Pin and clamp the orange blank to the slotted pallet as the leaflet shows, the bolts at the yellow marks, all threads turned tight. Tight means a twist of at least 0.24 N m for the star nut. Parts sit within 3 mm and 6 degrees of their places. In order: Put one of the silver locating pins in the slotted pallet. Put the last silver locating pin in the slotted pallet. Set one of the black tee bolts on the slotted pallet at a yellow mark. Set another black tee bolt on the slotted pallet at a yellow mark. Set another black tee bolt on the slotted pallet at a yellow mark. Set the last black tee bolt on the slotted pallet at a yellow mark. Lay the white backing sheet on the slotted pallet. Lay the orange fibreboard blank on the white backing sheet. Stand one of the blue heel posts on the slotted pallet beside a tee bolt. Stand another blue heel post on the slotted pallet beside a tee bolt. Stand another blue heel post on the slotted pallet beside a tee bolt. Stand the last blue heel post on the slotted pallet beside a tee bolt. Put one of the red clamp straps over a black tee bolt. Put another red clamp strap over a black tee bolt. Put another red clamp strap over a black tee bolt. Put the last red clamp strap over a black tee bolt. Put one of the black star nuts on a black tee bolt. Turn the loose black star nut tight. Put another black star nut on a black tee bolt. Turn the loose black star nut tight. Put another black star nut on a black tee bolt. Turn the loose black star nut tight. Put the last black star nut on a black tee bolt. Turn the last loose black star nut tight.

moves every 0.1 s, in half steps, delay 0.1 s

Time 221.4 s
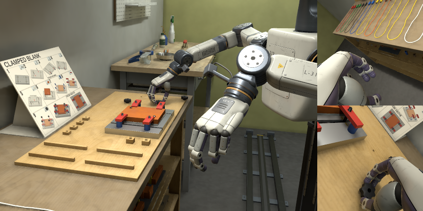C517 R503618651496600499403496476025t515527624i524567625m507569625r491541558l479541553e601545685 L529586422496600499572504569032t515477624i523430626m506430625r490460566l478461559e625549405

R502418500500498500500t502519494m499489496r499501499
R502414492500482500500t503523493i498489497m499488496l500501499
R500430482500462500500t503525492i498489497r499502499
R500458471500436498500t504528490i498487496m500486495e479520501
R498478463500416498500i498486496
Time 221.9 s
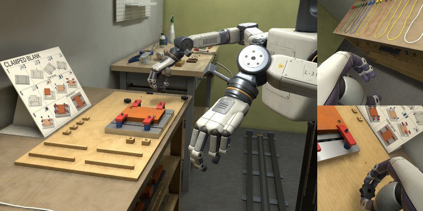C517 R503600649496600499409496459025t515527624i524567625m505568625r490542556l478542551e603546686 L530586422496600499572504569032t515477624i523430626m506430625r490460566l478461559e625549405

R500490457498404500500t503528490
R500492455498398500500
R500492453498396500500
R501492451500396500500t502526491i498487496m500487495
R500492453500398500500
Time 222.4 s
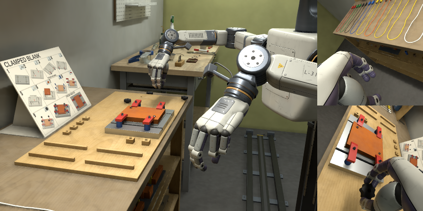C517 R503597638499600496471496405025t515527624i524567625m506568625r490543556l478542551e583551683 L530586422496600499572504569032t515477624i523430626m506430625r490460566l478461559e625550405

R500492453500396500500t502524492i498488497m500488496
R498492452500396500500
R498494452500396498500e393506449
R500494453502396498500t502523493e397504440
R500492453502396498500e407502438
